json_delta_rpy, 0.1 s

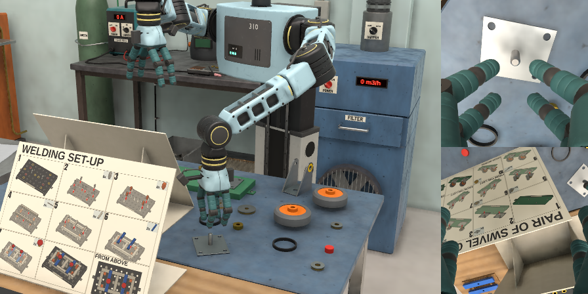R 549 56 1184, 0 0 -100, 0 100 0, 112, tips 19 -66 131, 19 66 131, -19 66 131, -19 -66 131. L 569 308 876, 0 1 -100, -42 -91 -1, 26, tips 19 21 131, 19 -21 131, -19 -21 131, -19 21 131. Base. Camera 1463 1202 1495, -68 -66 -33, -70 71 1

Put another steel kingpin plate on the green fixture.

{"left": {"position": {"x": -2.4, "y": 0.6, "z": -9.3}, "rotation": {"roll": -0.4, "pitch": 0.1, "yaw": 0.0}}}
